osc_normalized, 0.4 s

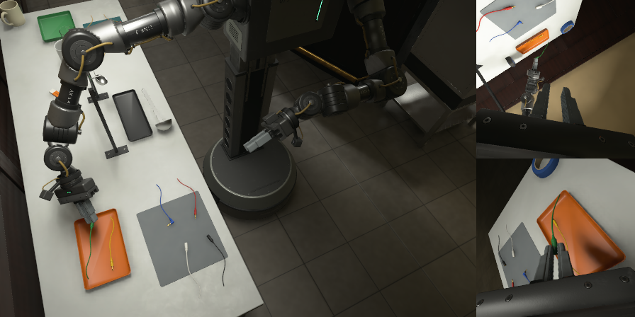R 358 -790 125, 66 7 -75, -38 -82 -42, 9. L 424 -300 314, 14 -95 -29, 72 -11 69, 21. Camera 906 -616 1113, -48 28 -83, 43 90 5

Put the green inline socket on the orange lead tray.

[-0.057, 0.058, -0.364, -0.391, 0.177, 0.051, 1.00, 0.000, 0.000, 0.000, 0.000, 0.000, 0.000, 0.62]
